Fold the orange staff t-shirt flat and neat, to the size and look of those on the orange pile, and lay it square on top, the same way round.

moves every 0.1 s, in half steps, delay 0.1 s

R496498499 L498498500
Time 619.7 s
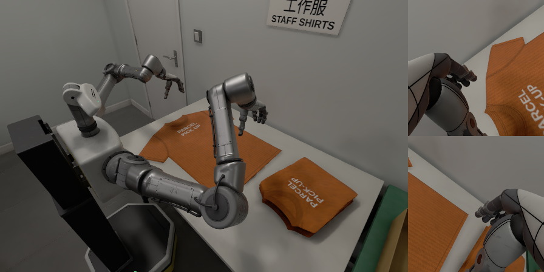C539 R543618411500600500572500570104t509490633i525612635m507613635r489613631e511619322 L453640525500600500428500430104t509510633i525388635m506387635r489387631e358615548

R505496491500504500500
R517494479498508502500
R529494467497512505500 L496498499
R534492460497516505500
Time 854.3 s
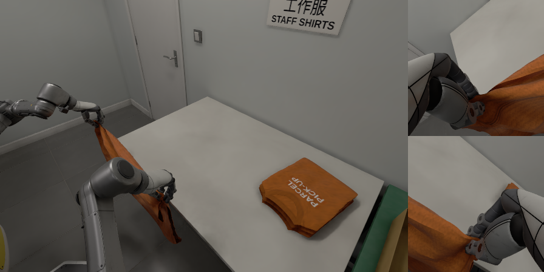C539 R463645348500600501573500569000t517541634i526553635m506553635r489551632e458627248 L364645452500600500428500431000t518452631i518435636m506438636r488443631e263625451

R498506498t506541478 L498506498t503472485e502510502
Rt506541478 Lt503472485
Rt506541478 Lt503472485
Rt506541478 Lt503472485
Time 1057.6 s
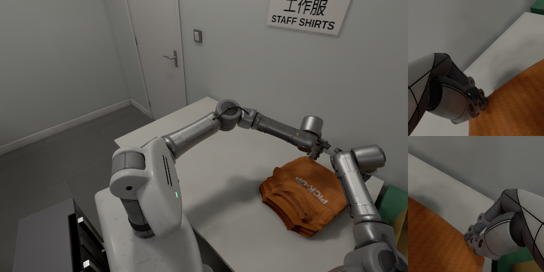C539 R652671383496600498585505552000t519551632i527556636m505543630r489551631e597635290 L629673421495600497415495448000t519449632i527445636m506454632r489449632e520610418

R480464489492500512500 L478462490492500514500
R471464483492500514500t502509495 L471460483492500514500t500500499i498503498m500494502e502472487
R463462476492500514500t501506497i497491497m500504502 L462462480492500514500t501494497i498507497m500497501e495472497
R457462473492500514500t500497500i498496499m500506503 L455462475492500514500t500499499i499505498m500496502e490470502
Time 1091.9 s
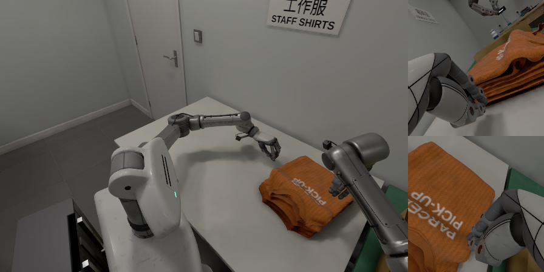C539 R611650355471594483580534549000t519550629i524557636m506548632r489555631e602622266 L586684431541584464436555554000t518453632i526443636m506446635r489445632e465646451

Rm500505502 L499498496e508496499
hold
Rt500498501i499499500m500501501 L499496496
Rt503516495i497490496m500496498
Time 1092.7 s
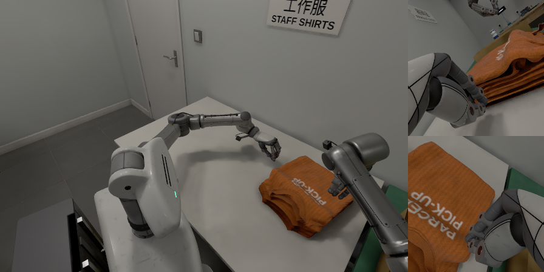C539 R611650355471594483580534549000t519549629i524555635m506550633r489555631e602622266 L586684431541584464436555554000t518453632i526443636m506446635r489445632e465645451

Rt500500499i498495498m501504502 L479496506507506505500
Rt498492502i498500501m501506503 L475496508509506507500
Rt498490502i499501501 L471494511510508509500
L467494510510510510500
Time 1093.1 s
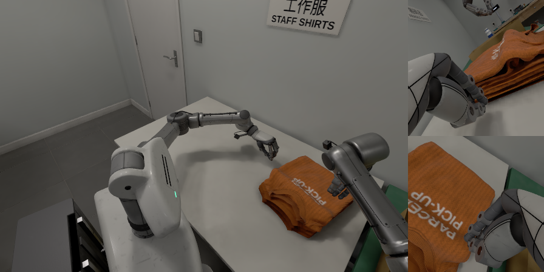C539 R611650355471594483580534549000t519548629i526556636m506549632r489555631e602622266 L582683432537587467436550559000t518453632i526443636m506446635r489445632e464643452

L465494510512510510500
Rt501508498i498494498m500498499 L466494512514510512500
Rt505524491i497487494m499494497 L464492512514512512500
Rt507534483i495481489m499491494 L462494513512512512500
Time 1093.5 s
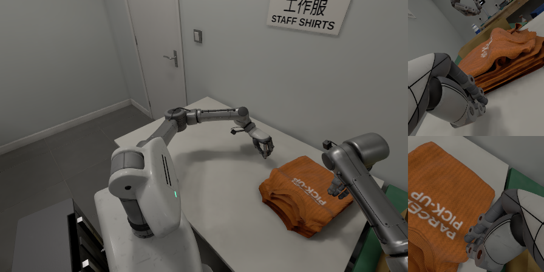C539 R611650355471594483580534549000t517541631i525554636m506553634r489555631e602622266 L575683435529592472437540567000t518453632i526443636m506446635r489445632e462638453

Rt505526488i496485492m500493496 L462494513512510512500e496476503
Rt503514494i496489495m500497499 L463494510514510512500e496474503
Rt501504498i499491497m501502502 L465492510514512510500e500476502
Rt499496501i502495499m500505503 L467494510512512510500
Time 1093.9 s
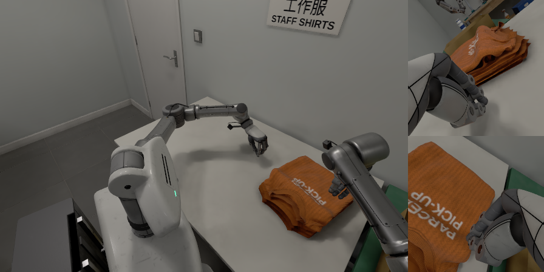C539 R611650355471594483580534549000t519550629i522557636m506547631r489555631e602622266 L567682438519596479440529575000t518453632i526443636m506446635r489445632e459633454

Rt498489502i500499500m501506503 L469494511510510510500
Ri500500501 L469496509510508510500
Rm500505502 L475496506510506509500
Rt500498501i500498500m500502501 L478494504507506507500
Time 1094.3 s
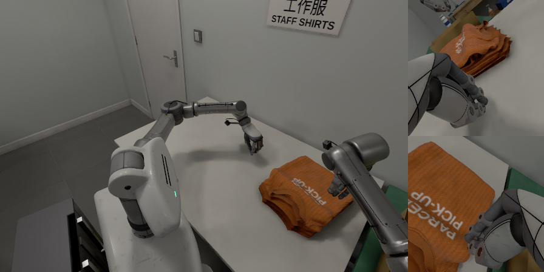C539 R611650355471594483580534549000t518544630i526556636m506551634r489555631e602622266 L560682441511598485444519581000t518453632i526443636m506446635r489445632e458629455

Rt503516495i497489496m499496498 L486496502
Rt506530487i495482491m499491495 L494498501502502502500
Rt507531484i495482490m499490494 L498498498
Rt504520490i497486493m500495497
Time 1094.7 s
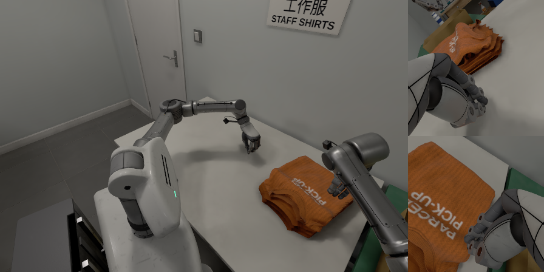C539 R611650355471594483580534549000t518547630i525554636m506551634r489555631e602622266 L557682442508599488446514583000t518453632i526443636m506446635r489445632e457628455

Rt502509495i499489495m501500500 Lt500499500i500501500
Rt500499499i498494498m501505503 Li501495502m500498501
Rt498490502i497501501m501506503 Lt504481494i505465503m501482506r500490503
Rt498489503i499501501m501506503 Lt508462483i506432492m502441506r498457505
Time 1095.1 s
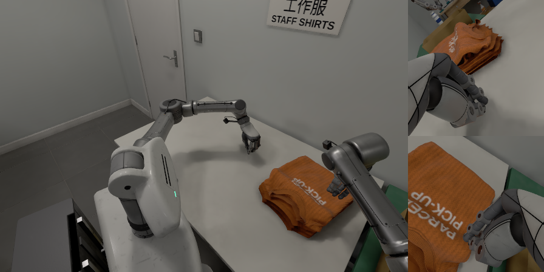C539 R611650355471594483580534549000t519550628i527555635m506547631r489555631e602622266 L557681442508599488446514583000t518453632i527442637m506446635r489445632e457628455

Lt510452473i502415470m501407488r495423492
Rt499494502 Lt509461474i500433464m497414473r493419477
Rt500499501i500499500 Lt505477482i497466474m496445469r494442470
Rt500501501 Lt502490492i498486486m497479482r497475482
